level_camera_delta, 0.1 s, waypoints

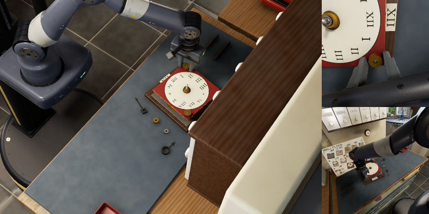R 110 1397 971, 0 100 0, -87 0 49, 31. Base. Camera 1478, 1 87 50, 100 -1 0

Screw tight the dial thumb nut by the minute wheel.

R499500501500395500500 B500500500
